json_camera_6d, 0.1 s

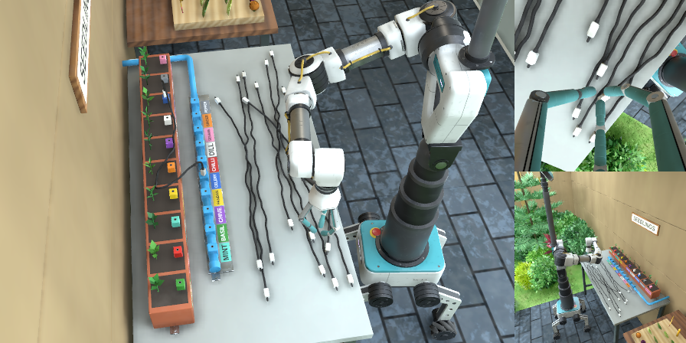R 177 163 1675, 0 62 79, 98 -16 12, 14, tips 0 -14 200, 11 6 200, -11 7 200. Base. Camera 2294, 0 -62 -78
{"arm": {"position": [0.177, 0.163, 1.675], "rotation": [-0.201, -0.769, 0.607, 0.980, -0.158, 0.123], "gripper": 0.014, "thumb": [0.000, -0.014, 0.200], "index": [0.011, 0.006, 0.200], "middle": [-0.011, 0.007, 0.200]}, "base": [0.000, 0.000, 0.000]}

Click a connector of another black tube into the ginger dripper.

{"arm": {"position": [0.176, 0.193, 1.704], "rotation": [-0.211, -0.767, 0.607, 0.977, -0.166, 0.130], "gripper": 0.003, "thumb": [0.000, -0.009, 0.198], "index": [0.005, 0.002, 0.197], "middle": [-0.004, 0.003, 0.197]}, "base": [0.000, 0.000, 0.000]}
